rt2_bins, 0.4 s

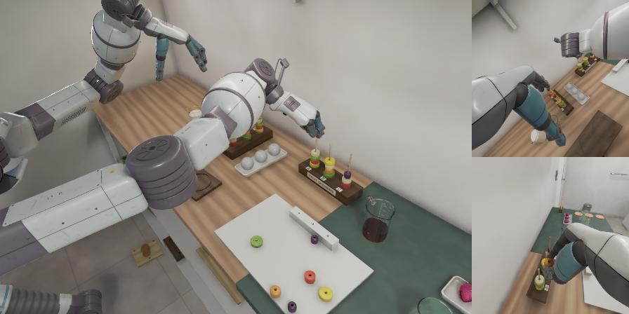R 1029 31 201, 45 11 -89, 25 -97 0, 10, tips 22 36 153, 24 77 154, 9 56 78. L 689 273 398, 0 0 -100, -100 0 0, 119, tips 22 14 152, 30 -130 154, 6 -130 154. Base. Camera 584 -699 756, 19 78 -60, 94 -32 -11

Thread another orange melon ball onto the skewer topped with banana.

0 139 137 125 128 127 128 255 128 122 130 127 134 131 128 128 128 128 128 128 128 128 128 0 128 128 128 128 128 128 128 128 128 128 128 128
